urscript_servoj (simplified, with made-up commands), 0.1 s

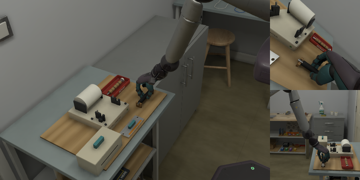R joints -33 71 -12 92 21 -17 8, 573 200 875, 0 0 -100, 100 6 0, 14, tips 15 32 124, 23 61 126, 6 61 126, -10 40 62, -21 39 55. Torso joints 882. Camera -15 1057 1732, 47 -63 -62, -82 -57 -5
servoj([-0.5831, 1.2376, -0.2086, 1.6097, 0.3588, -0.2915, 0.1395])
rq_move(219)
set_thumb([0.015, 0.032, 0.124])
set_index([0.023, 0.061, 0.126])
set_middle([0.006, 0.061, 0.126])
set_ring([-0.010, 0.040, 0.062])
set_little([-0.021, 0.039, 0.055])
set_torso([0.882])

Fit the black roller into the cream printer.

servoj([-0.6253, 1.1734, -0.2414, 1.6287, 0.3880, -0.2356, 0.1334])
rq_move(254)
set_thumb([0.016, 0.039, 0.122])
set_index([0.023, 0.056, 0.124])
set_middle([0.007, 0.055, 0.123])
set_ring([-0.010, 0.040, 0.059])
set_little([-0.020, 0.040, 0.054])
